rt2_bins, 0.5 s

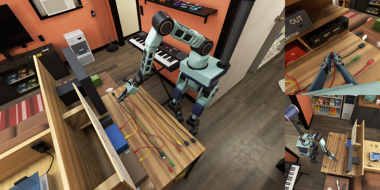R 610 -222 88, 70 -30 -65, -39 -92 0, 10. Base. Camera 800 487 889, -32 -58 -74, -80 59 -11

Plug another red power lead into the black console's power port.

0 161 140 123 128 128 191 255 128 128 128
